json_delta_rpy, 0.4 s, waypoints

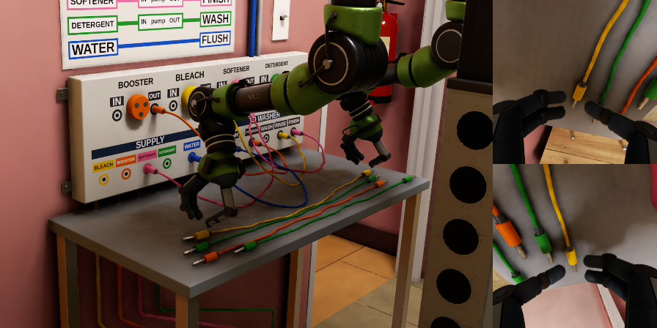R 344 -328 34, 11 -31 -94, 99 0 12, 24, tips 0 -21 130, 12 20 131, -12 20 131. L 345 279 33, 12 31 -94, -99 0 -12, 24, tips 0 21 130, 12 -20 131, -12 -20 130. Base. Camera -532 1157 530, 63 -72 -29, -75 -66 4

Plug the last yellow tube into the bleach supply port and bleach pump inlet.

{"right": {"position": {"x": 0.8, "y": 4.0, "z": -33.6}, "rotation": {"roll": 0.3, "pitch": -0.3, "yaw": 4.9}, "thumb": {"thumb_x": 0.0, "thumb_y": 0.6, "thumb_z": 0.0}, "index": {"index_x": 0.0, "index_y": -0.1, "index_z": 0.1}, "middle": {"middle_x": 0.0, "middle_y": 0.1, "middle_z": -0.1}}, "left": {"position": {"x": -3.3, "y": -5.8, "z": -32.8}, "rotation": {"roll": 0.0, "pitch": 0.2, "yaw": -11.1}, "thumb": {"thumb_x": 0.0, "thumb_y": 0.1, "thumb_z": -0.1}, "index": {"index_x": 0.0, "index_y": -0.3, "index_z": 0.3}, "middle": {"middle_x": 0.0, "middle_y": 0.4, "middle_z": 0.3}}, "base": {"forward": -0.1, "left": 0.0, "turn_left": 0.0}}
